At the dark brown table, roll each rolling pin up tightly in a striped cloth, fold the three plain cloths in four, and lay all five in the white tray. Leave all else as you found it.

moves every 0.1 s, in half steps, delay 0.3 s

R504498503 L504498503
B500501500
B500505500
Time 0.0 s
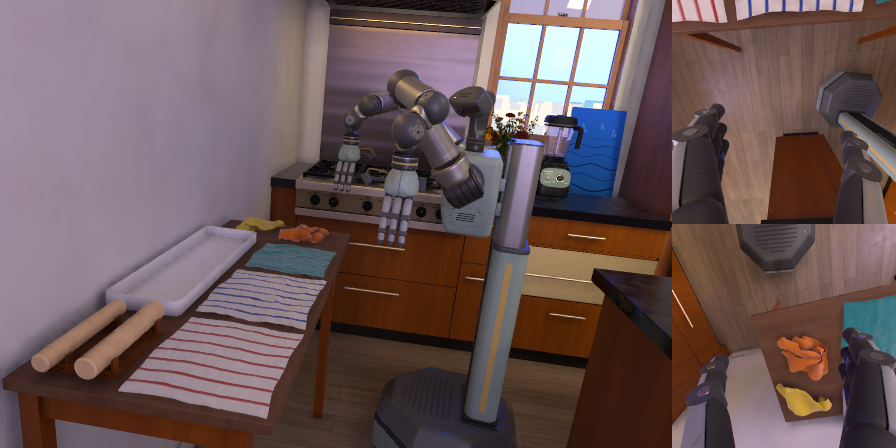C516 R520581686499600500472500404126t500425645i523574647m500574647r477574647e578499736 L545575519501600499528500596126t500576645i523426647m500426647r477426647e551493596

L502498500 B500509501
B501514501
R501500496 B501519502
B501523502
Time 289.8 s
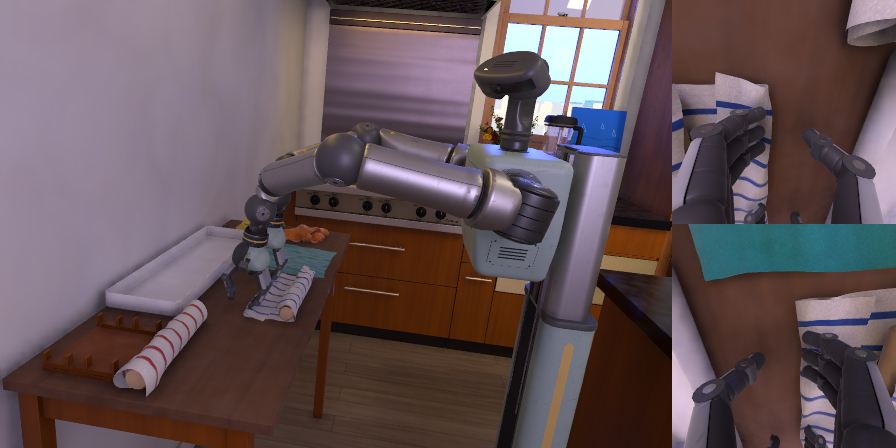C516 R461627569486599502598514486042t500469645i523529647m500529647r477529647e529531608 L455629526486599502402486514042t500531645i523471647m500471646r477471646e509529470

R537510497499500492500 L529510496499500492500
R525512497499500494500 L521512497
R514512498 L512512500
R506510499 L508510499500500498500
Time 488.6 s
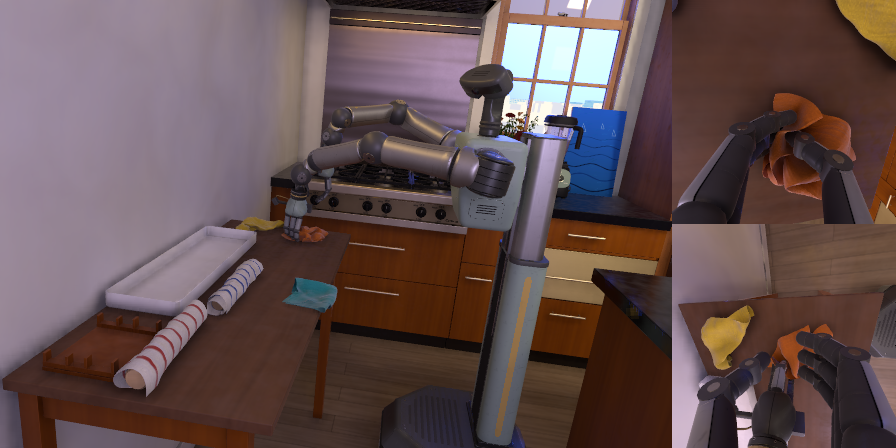C516 R488597701476597503596524487031t500475645i523523646m500523647r477523646e566515739 L474629673493599515524487596000t500510645i523504644m500492648r477477645e536536611

L505462480506490501500
L503464478506486499500
L503466476506482499500i500501500
L504466472508480499500
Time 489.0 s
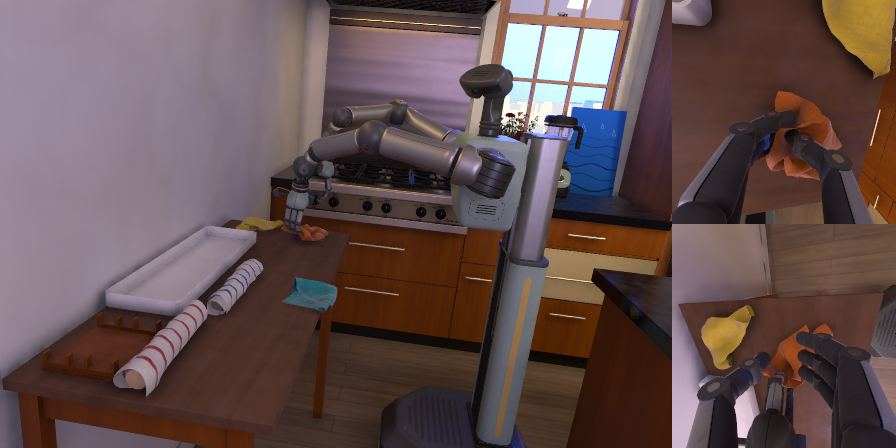C516 R488597701476597503596524487031t500475645i523523646m500523647r477523646e566515739 L474621670491598518517483597000t500509645i523504644m500492649r477477645e533528603

L506466471508478497500
L504466468508476497500
L504468468508476497500
L504468468508476497500
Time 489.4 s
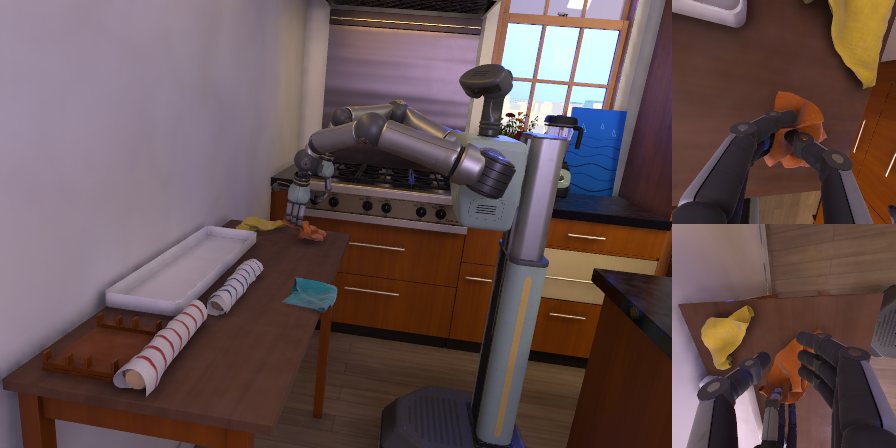C516 R488597701476597503596524487031t500475645i523523646m500523647r477523646e566515739 L474614665489597522502478597000t500509645i523505644m500492649r477477645e531523592

L504468468508478497500
L506470469506478497500
L505472466506478497500
L505472466506478497500
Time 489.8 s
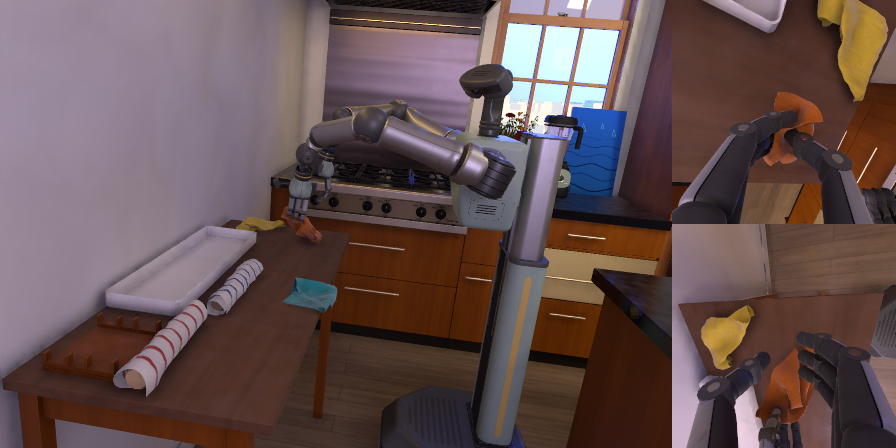C516 R488597701476597503596524487031t500475645i523523646m500523647r477523646e566515739 L475607659486596526485472595000t500509645i523505644m500492649r477477645e529519580

L505472466506476497500
L505472464507476495500
L505474462507476495500
L505474462506476497500m500513495
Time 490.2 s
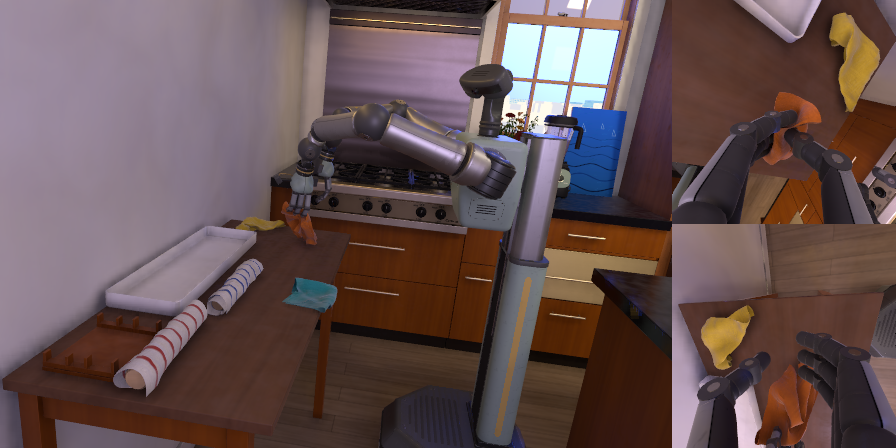C516 R488597701476597503596524487031t500475645i523523646m500523647r477523646e566515739 L475601652484595528467468589000t500509645i523505644m500492649r477477645e529517570

L505474460506476497500
L503476460507476495500
L503478462507476495500
L503484476503484496500
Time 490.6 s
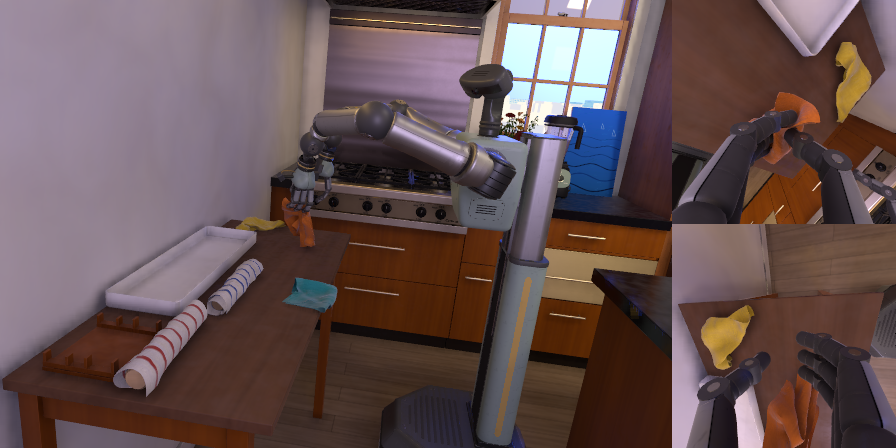C516 R488597701476597503596524487031t500475645i523523646m500523647r477523646e566515739 L476596644481594529451465580000t500509645i523505644m500492649r477477645e530515560

hold
L502498500500500500500
L502500500
hold
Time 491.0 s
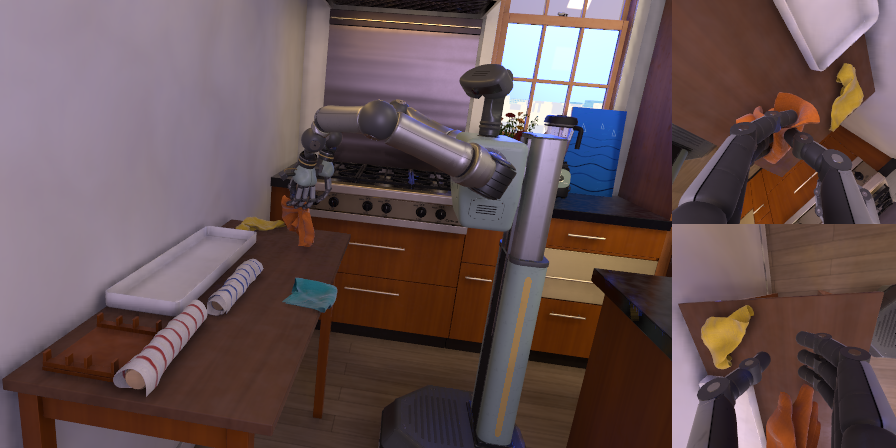C516 R488597701476597503596524487031t500475645i523523646m500523647r477523646e566515739 L476593639480593530441465572000t500508645i523505644m500492649r477477645e531515555

hold
hold
hold
hold
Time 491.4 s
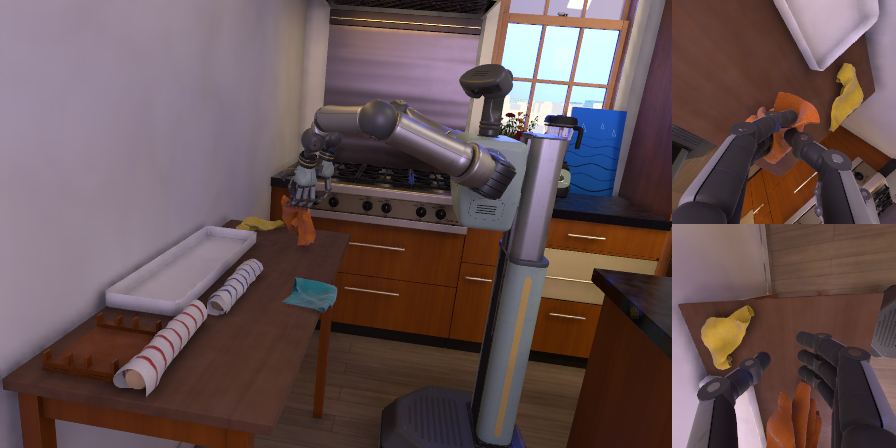C516 R488597701476597503596524487031t500475645i523523646m500523647r477523646e566515739 L476593639480593530441464572000t500508645i523505644m500492649r477477645e531515555

hold
hold
hold
hold
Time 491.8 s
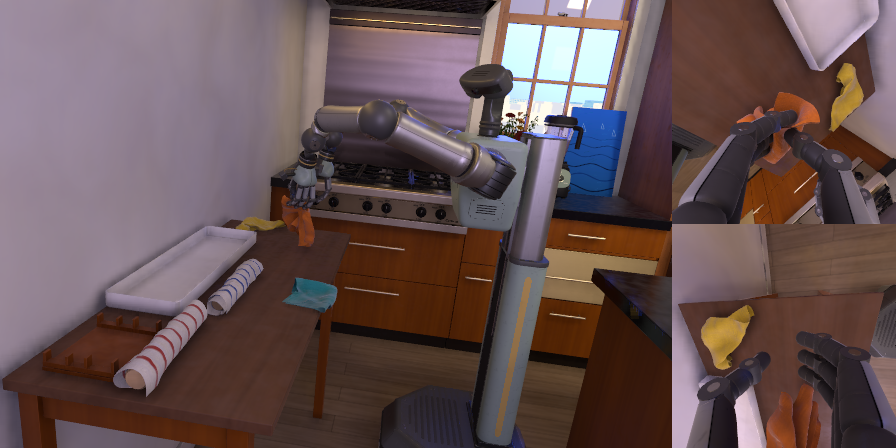C516 R488597701476597503596524487031t500475645i523523646m500523647r477523646e566515739 L476593639480593530441464572000t500508645i523505644m500492649r477477645e531515555

hold
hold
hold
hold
